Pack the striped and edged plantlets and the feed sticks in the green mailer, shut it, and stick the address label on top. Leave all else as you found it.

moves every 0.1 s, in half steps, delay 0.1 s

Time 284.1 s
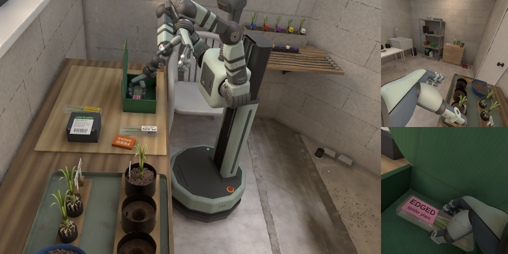C538 R460717580503594466401507512046t513507605i518564606m504567605r490570602e486632647 L497609473440559446430494571081t513510603i518411604m503411605r489410602e554609546

Rt500495500i500506500m500505500r500504500
Rt500497500i500508500r500502500
Rt500500499
Rt500502500i500503499
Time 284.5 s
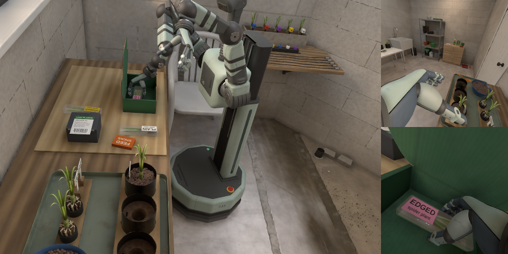C538 R460717580503594466401507512055t513504605i518572606m503572605r490573602e486632647 L497609473440559446430494571081t513510603i518411604m503411605r489410602e554609546

R502496500t500503500
R502490500
R502478502
R502468502
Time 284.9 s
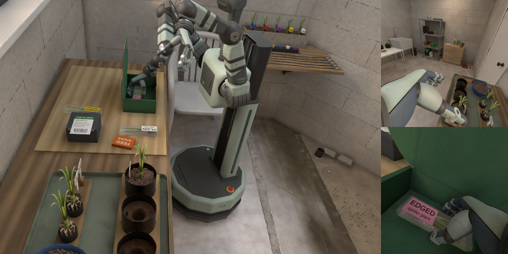C538 R460715580503594466401507512053t513506605i518573605m503572605r490573602e487631647 L497609473440559446430494571081t513510603i518411604m503411605r489410602e554609546

R502466502e508492513
R502472500
R500482500
hold
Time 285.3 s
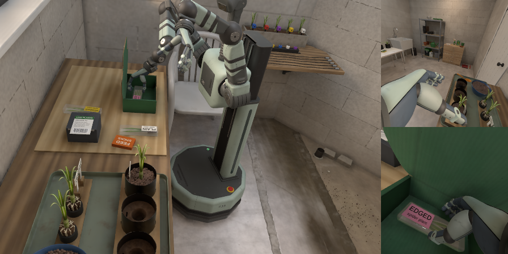C538 R460709580503594466401507512053t513506605i518573605m503572605r490573602e488629649 L497609473440559446430494571081t513510603i518411604m503411605r489410602e554609546

hold
hold
R508500499500498498500t500503500i500496500m500497500r500497500
R514500498497496496500t500506500i500492500m500493500r500493500
R520500497497492490500t500509500i500489500m500490500r500490500
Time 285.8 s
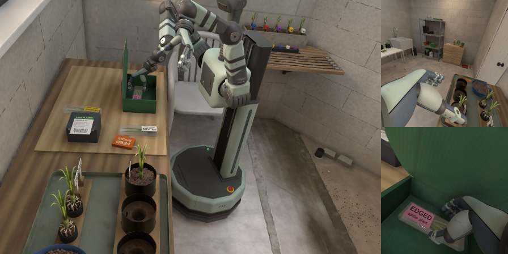C538 R461709579505594465401509510048t513509605i518569605m503569605r490570602e489629650 L497609473440559446430494571081t513510603i518411604m503411605r489410602e554609546

R528498496494490487500t500511500i500489500m500489500r500489500
R531498494494490487500t500511500i500489500m500489500r500489500
R533500494494490485500t500510500i500496500m500495500r500495500
R533500494494488485500t500504500i500496500m500495500r500494500
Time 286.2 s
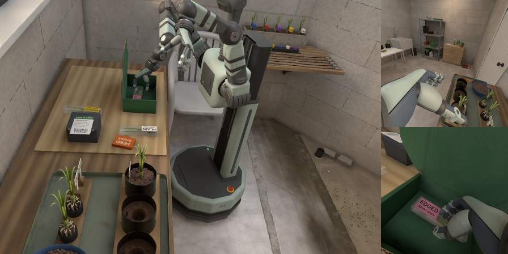C538 R467709578516591463402518503025t513519605i518557605m504557605r490558602e488630654 L497609473440559446430494571081t513510603i518411604m503411605r489410602e554609546

R531502494494488485500t500504500i500497500
R528508494494490487500t500503499
R522518497495492491500t500501500i500499500
R510526497497494494500t500502499m500499500
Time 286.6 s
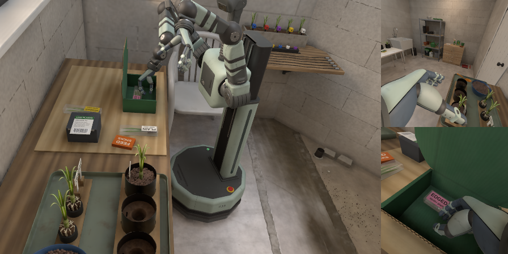C538 R474711577529587460405529494017t513525604i518554605m504554605r490554602e486633659 L497609473440559446430494571081t513510603i518411604m503411605r489410602e554609546

R498530498499498496500t499500500i500499500
R484522498i500499500
R475510497
R478500499
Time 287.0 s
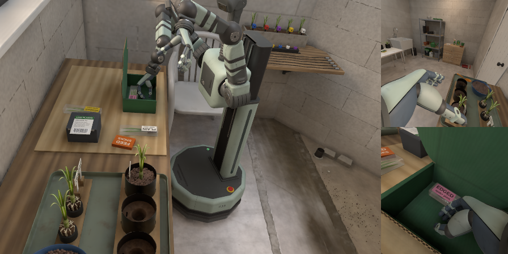C538 R472715576531586460405531493016t512525604i518553605m504553605r490554602e484636658 L497609473440559446430494571081t513510603i518411604m503411605r489410602e554609546

R484492502m500501500
R494474501
R506454501e513486510
R514436500e520478514
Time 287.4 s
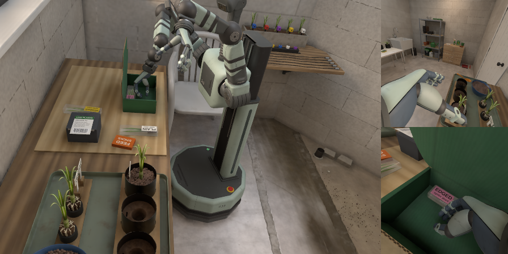C538 R469710576531586460405531493016t512525604i518553605m504554605r490554602e485635660 L496609473440559446430494571081t513510603i518411604m503411605r489410602e554609546

R514424500
R508436501
R502456502
R500478500
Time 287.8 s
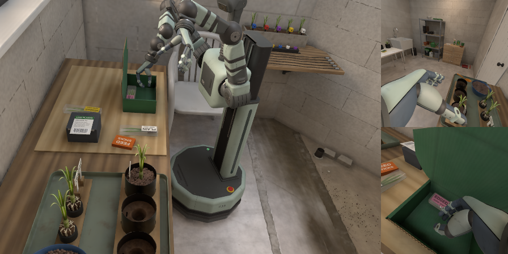C538 R471697576531586460405531493016t512525604i518553605m504554605r490554602e490630662 L497609473440559446430494571081t513510603i518411604m503411605r489410602e554609546

hold
R502498500
hold
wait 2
R502498514500504500500t500496500i500504500m500504500r500504500
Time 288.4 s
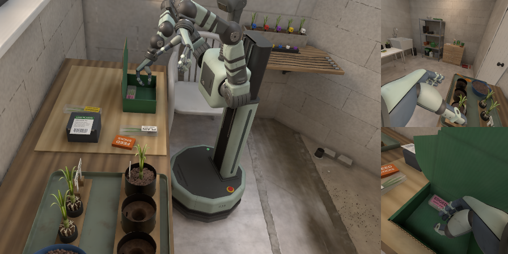C538 R471696576531586460405531493016t512525604i518553605m504554605r490554602e490629662 L497609473440559446430494571081t513510603i518411604m503411605r489410602e554609546

R502494532500512502500t500493500i500508500m500507500r500507500
R499488557501522504500t500490500i500510500m500510500r500509500
R498484575503528504500t500489500i500511500m500511500r500509500
R493484588503534504500t500488500i500511500m500511500r500510500
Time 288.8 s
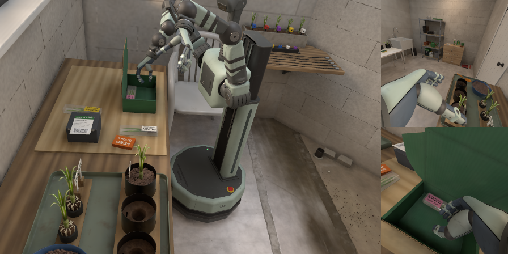C538 R470695583526587458405530502029t512519604i518560605m504560605r490560602e493629667 L497609473440559446430494571081t513510603i518411604m503411605r489410602e554609546

R488486592504536503500t500488500i500512500m500511500r500512500
R480486593506536503500t500488500i500512500m500511500r500513500e523510549
R476488592506536501500t501490500i500510500m500510500r500511500
R470490591506534501500m500507500
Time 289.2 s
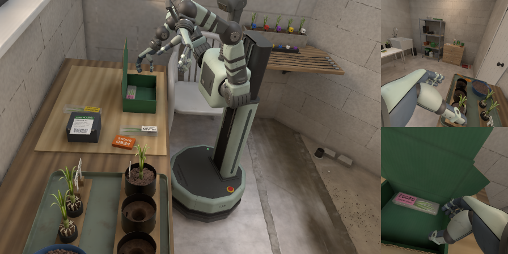C538 R466692603512589455408527528057t512505605i518574605m504574605r489574603e500629679 L497609474440559446430494571081t513510603i518411604m503411605r489410602e554610546

R463492590508534501500e526500529
R459492588510534501500e530488516
R457490584510534501500e533478504
R454490579510536501500e527474492
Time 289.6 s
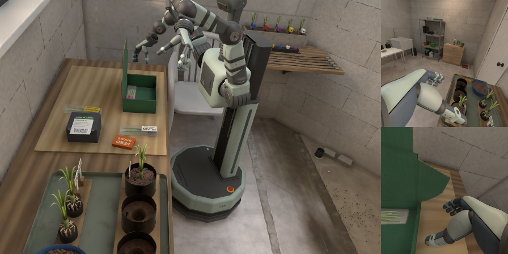C538 R456690626499591459420524555069t513498605i518580605m503580605r489580603e507629687 L497609474440559446430494571081t513510603i518411604m503411605r489410602e554609546

R453490575510536501500e522474481
R455488572510534503500e516472472
R456484568511534505500e512470466
R460480562511534505500e507470459
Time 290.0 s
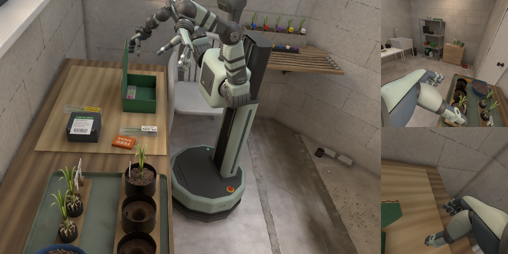C538 R445688643488594468438518576070t513498605i518580605m503581605r489580603e512623682 L496609474441559446430494571081t513510603i518411604m503411605r489410602e554609546

R465480557509534507500e506470451
R471478554509536507500e504474451
R474474552509536507500e499478450
R478474549507534509500e501478447
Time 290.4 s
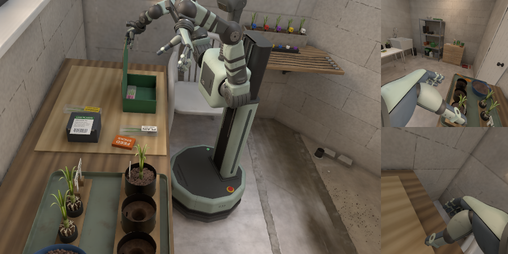C538 R437683657477595480460510591070t513498605i518580605m503581605r489580603e513617671 L497609474440559446430494571081t513510603i518411604m503411605r489410602e554609546

R482472547507534509500e501480445
R486470544505534509500e497486450
R489470542506534511500e496490452
R493468541506534511500e492496457
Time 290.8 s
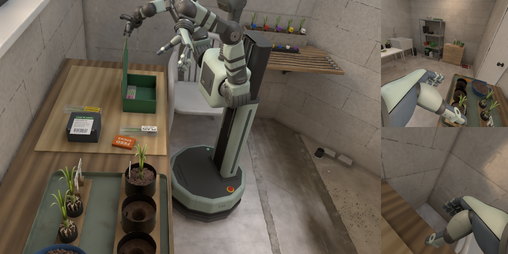C538 R432678666468594490482504598070t513498605i518580605m503581605r489580603e513614663 L497609474440559446430494571081t513510603i518411604m503411605r489410602e554609546

R495466539504534512500e489498459
R497466539504534512500e488498457
R501466536504534512500e486500457
R502466534502534512500e486504457
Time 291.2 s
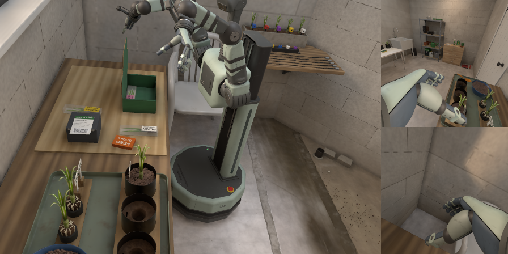C538 R430669677458590504511500599070t513498605i518580605m503581605r489580603e511613652 L497609474440559446430494571081t513510603i518411604m503411605r489410602e554609546

R502468532501530510500e485506460
R503474526503522508500e486506470
R502484516501514506500e489504479
R503492508500508502500
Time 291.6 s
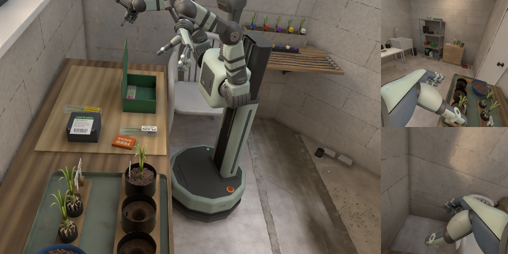C538 R430664683454587514530501595070t513498605i518580605m503581605r489580603e510613646 L497609473440559446430494571081t513510603i518411604m503411605r489410602e554610546

hold
hold
hold
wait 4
B502504504
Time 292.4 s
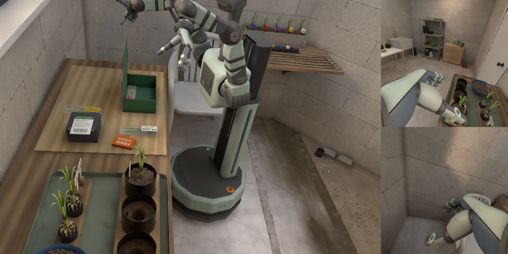C538 R430663684453587516533501594070t513498605i518580605m503581605r489580603e509614645 L497609474440559446430494571081t513510603i518411604m503411605r489410602e554610546

B506514518
B511529535
B516542550
B518548557
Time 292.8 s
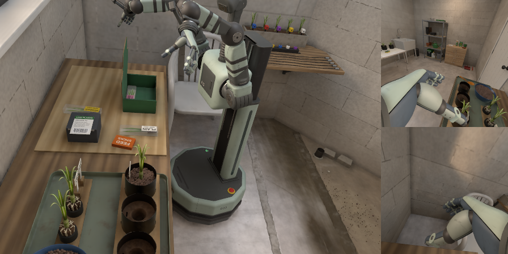C538 R424664665453587511526501597069t513498605i518580605m503581605r489580603e505614625 L506608461445559441425495566081t513510603i518411604m503411605r489410602e559610531

R505496493 B518549559
B516544552
B512533539
B507518523
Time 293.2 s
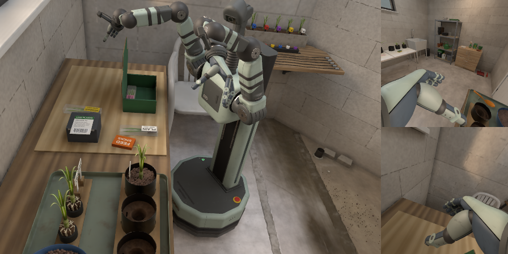C538 R416662614451587504509500600070t513498605i518580605m503581605r489580603e502614594 L532609425455560433415494552081t513510603i518411604m503411605r489410602e571609509

B504507511
B508510515
B517522531
B525535547
